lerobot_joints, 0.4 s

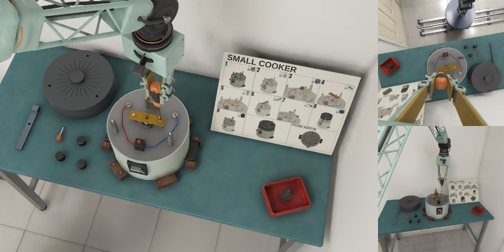R joints 33 36 86 1 58 164, 731 -457 1118, -1 2 -100, 31 95 1, 32. Torso joints 146. Base. Camera 168 -679 2141, 43 10 -90, 24 -97 0
{"j1.pos": 33.3, "j2.pos": 36.3, "j3.pos": 86.1, "j4.pos": 0.5, "j5.pos": 58.4, "j6.pos": 164.3, "grip.pos": 18, "t1.pos": 146.0, "forward.pos": 0.0, "left.pos": 0.0, "turn_left.pos": 0.0}

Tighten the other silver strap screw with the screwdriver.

{"j1.pos": 33.1, "j2.pos": 36.1, "j3.pos": 85.8, "j4.pos": 0.1, "j5.pos": 59.1, "j6.pos": 148.3, "grip.pos": 0, "t1.pos": 146.0, "forward.pos": 0.0, "left.pos": 0.0, "turn_left.pos": 0.0}
